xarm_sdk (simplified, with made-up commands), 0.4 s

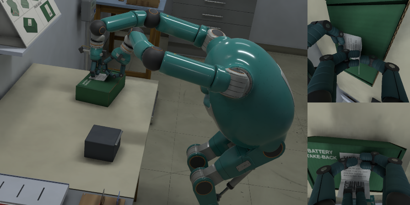R 661 -113 72, 1 0 -100, -17 -99 -1, 4, tips 0 -11 129, 12 10 130, -12 10 129. L 598 -87 92, 48 0 -88, -85 26 -46, 0, tips 0 8 129, 12 -5 130, -12 -5 130. Base. Camera 555 1821 972, -8 -88 -46, -99 4 11
right.set_servo_cartesian([661.3, -113.0, 71.9, -179.6, -0.7, -9.5])
right.set_gripper_position(24)
right.move_thumb(0.0, -10.7, 128.5)
right.move_index(11.5, 10.1, 129.5)
right.move_middle(-11.5, 9.8, 129.4)
left.set_servo_cartesian([598.0, -86.6, 92.3, -152.4, 7.1, -103.2])
left.set_gripper_position(0)
left.move_thumb(0.0, 7.9, 128.6)
left.move_index(11.5, -4.6, 130.0)
left.move_middle(-11.5, -4.5, 130.1)
base.move(0.0, 0.0, 0.0)

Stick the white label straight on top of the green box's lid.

right.set_servo_cartesian([661.2, -113.1, 59.9, -179.8, -0.5, -9.5])
right.set_gripper_position(34)
right.move_thumb(0.0, -11.7, 130.5)
right.move_index(11.5, 10.1, 131.5)
right.move_middle(-11.5, 9.8, 131.4)
left.set_servo_cartesian([598.0, -86.6, 92.4, -152.4, 7.1, -103.1])
left.move_thumb(0.0, 9.0, 128.6)
left.move_index(11.5, -5.5, 130.0)
left.move_middle(-11.5, -5.5, 130.2)
